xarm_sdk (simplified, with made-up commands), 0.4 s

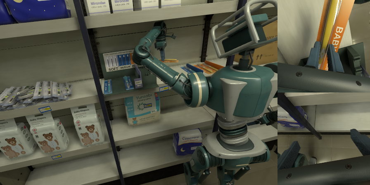R 223 -356 791, 60 23 -77, 35 -94 0, 110. L 417 289 1292, -4 -9 -100, -93 38 0, 17. Base. Camera -589 492 1595, 88 -1 -48, -6 -99 -9
right.set_servo_cartesian([222.6, -356.2, 791.3, -179.9, -40.1, 20.3])
right.set_gripper_position(850)
left.set_servo_cartesian([416.7, 288.8, 1292.2, -180.0, -5.7, -112.2])
left.set_gripper_position(132)
base.move(0.0, 0.0, 0.0)

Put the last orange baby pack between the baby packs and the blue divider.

right.set_servo_cartesian([222.6, -356.2, 791.5, -179.9, -40.0, 20.3])
left.set_servo_cartesian([416.6, 223.3, 1289.3, -180.0, -5.7, -141.6])
left.set_gripper_position(112)
base.move(0.0, -0.1, 0.0)
